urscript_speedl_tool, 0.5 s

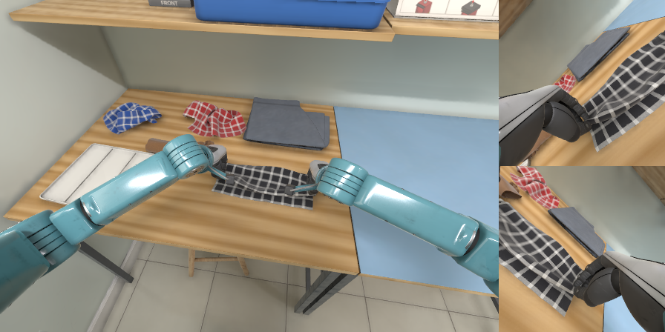R 169 505 353, 0 100 4, 20 -4 98, 0, tips 15 45 122, 21 55 125, 5 55 124. L -86 504 409, 1 100 5, -19 5 -98, 0, tips 16 -42 122, 21 -57 124, 4 -56 124. Base. Head 9 49. Camera 1332, 0 75 66, 100 0 0

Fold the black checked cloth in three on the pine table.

speedl(in_tool([-0.001, -0.030, 0.030, 0.04, 0.00, 0.00]), a=5) # right
rq_move(255) # right
set_thumb([0.000, 0.000, 0.000]) # right
set_index([0.000, 0.000, 0.000]) # right
set_middle([0.000, 0.000, 0.000]) # right
speedl(in_tool([0.001, 0.028, 0.028, -0.04, 0.00, 0.00]), a=5) # left
rq_move(254) # left
set_thumb([0.000, 0.000, 0.000]) # left
set_index([0.000, 0.000, 0.000]) # left
set_middle([0.000, 0.000, 0.000]) # left
set_base([0.000, 0.000, 0.000])
set_head([0.00, 0.00])
